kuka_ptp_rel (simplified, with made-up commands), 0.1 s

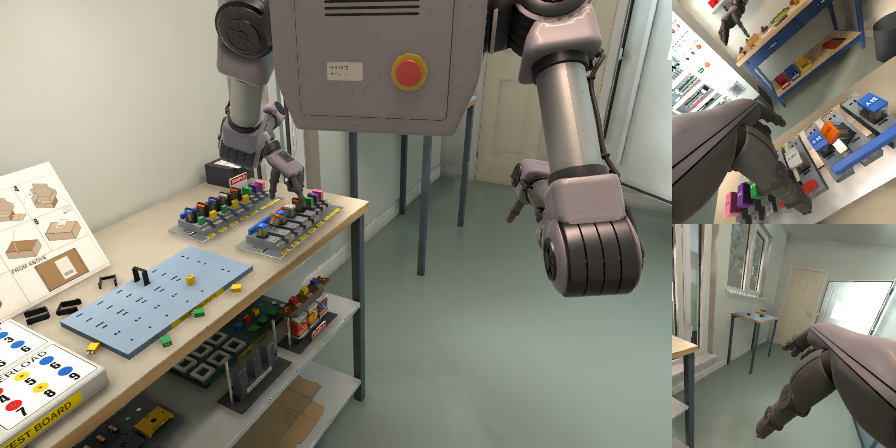R joints -46 11 139 17 -26 17, 316 -239 211, 45 38 -81, 89 -17 42, 96, tips 15 -12 123, 26 105 124, 5 106 125, -16 106 122, -40 102 103. L joints 26 22 66 56 -107 -107, 465 361 93, -1 -2 -100, 25 97 -2, 72, tips 15 12 123, 26 -105 124, 5 -44 74, -11 -40 66, -27 -38 59. Torso joints 641. Base. Camera -769 -149 655, 86 26 -44, 27 -96 -3

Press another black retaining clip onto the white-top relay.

L: PTP_REL {A1 -0.13, A2 0.10, A3 0.35, A4 0.06, A5 -0.17, A6 0.87}
L: GRIP(69.1)
L: SET_thumb({thumb_x -0.6, thumb_y -2.9, thumb_z 1.0})
L: SET_index({index_x 0.5, index_y 1.0, index_z 1.0})
